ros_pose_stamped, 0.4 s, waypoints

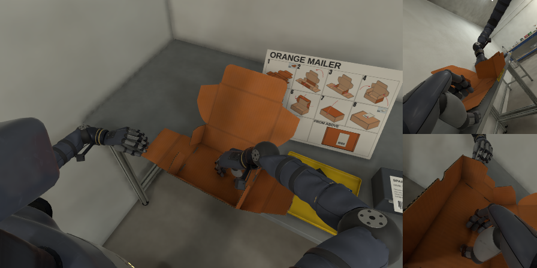R 521 -20 877, 1 0 -100, 8 100 0, 35, tips 14 22 124, 21 72 125, 4 73 125, -13 74 122, -28 76 110. L 459 315 879, 26 -72 -64, -21 61 -77, 40, tips 15 -20 124, 21 -74 126, 4 -74 125, -13 -75 122, -27 -77 109. Base. Camera 111 -223 1675, 51 37 -78, 51 -86 -7
right_pose: {position: {x: 0.5211, y: -0.0196, z: 0.8770}, orientation: {x: 0.038, y: 0.999, z: 0.000, w: 0.006}}
right_gripper: {position: 0.0354}
right_thumb: {thumb_x: 0.0135, thumb_y: 0.0220, thumb_z: 0.1238}
right_index: {index_x: 0.0208, index_y: 0.0717, index_z: 0.1246}
right_middle: {middle_x: 0.0041, middle_y: 0.0730, middle_z: 0.1247}
right_ring: {ring_x: -0.0129, ring_y: 0.0742, ring_z: 0.1217}
right_little: {little_x: -0.0278, little_y: 0.0764, little_z: 0.1097}
left_pose: {position: {x: 0.4588, y: 0.3145, z: 0.8788}, orientation: {x: -0.151, y: 0.893, z: -0.418, w: 0.073}}
left_gripper: {position: 0.0395}
left_thumb: {thumb_x: 0.0149, thumb_y: -0.0196, thumb_z: 0.1244}
left_index: {index_x: 0.0210, index_y: -0.0740, index_z: 0.1255}
left_middle: {middle_x: 0.0039, middle_y: -0.0743, middle_z: 0.1250}
left_ring: {ring_x: -0.0125, ring_y: -0.0748, ring_z: 0.1215}
left_little: {little_x: -0.0273, little_y: -0.0773, little_z: 0.1095}
base: {forward: 0.0000, left: 0.0000, turn_left: 0.000}

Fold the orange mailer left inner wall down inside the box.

right_pose: {position: {x: 0.5193, y: -0.0220, z: 0.8640}, orientation: {x: 0.038, y: 0.999, z: 0.002, w: 0.001}}
right_gripper: {position: 0.0371}
right_thumb: {thumb_x: 0.0154, thumb_y: 0.0206, thumb_z: 0.1246}
right_index: {index_x: 0.0206, index_y: 0.0728, index_z: 0.1256}
right_middle: {middle_x: 0.0041, middle_y: 0.0725, middle_z: 0.1249}
right_little: {little_x: -0.0278, little_y: 0.0766, little_z: 0.1097}
left_pose: {position: {x: 0.4616, y: 0.2826, z: 0.8763}, orientation: {x: -0.149, y: 0.894, z: -0.416, w: 0.070}}
left_gripper: {position: 0.0397}
left_thumb: {thumb_x: 0.0150, thumb_y: -0.0194, thumb_z: 0.1244}
left_index: {index_x: 0.0210, index_y: -0.0745, index_z: 0.1255}
left_middle: {middle_x: 0.0039, middle_y: -0.0749, middle_z: 0.1253}
left_ring: {ring_x: -0.0125, ring_y: -0.0747, ring_z: 0.1215}
left_little: {little_x: -0.0272, little_y: -0.0772, little_z: 0.1095}
